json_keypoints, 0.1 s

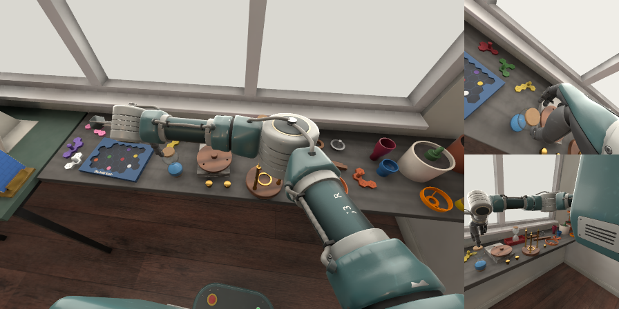R 490 297 174, 0 1 -100, 100 4 0, 52, tips 15 13 124, 23 80 125, 6 80 125, -10 40 66, -21 39 59. Base. Camera 127 14 664, 59 11 -80, 18 -98 0
{"arm": {"points": [489.3, 296.1, 293.9, 453.7, 295.7, 173.8, 525.6, 298.4, 174.1], "thumb": [14.6, 13.2, 124.4], "index": [23.5, 80.1, 125.5], "middle": [6.5, 80.2, 125.4], "ring": [-9.7, 40.0, 66.0], "little": [-21.5, 39.0, 59.4]}, "base": [0.0, 0.0, 0.000]}

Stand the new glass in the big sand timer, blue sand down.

{"arm": {"points": [490.6, 295.6, 277.4, 457.1, 295.3, 157.3, 524.7, 297.7, 157.5], "thumb": [14.6, 15.2, 124.4], "index": [23.5, 79.1, 125.5], "middle": [6.5, 78.5, 125.4], "ring": [-10.7, 40.0, 66.0], "little": [-20.8, 38.7, 59.5]}, "base": [0.0, 0.1, 0.000]}
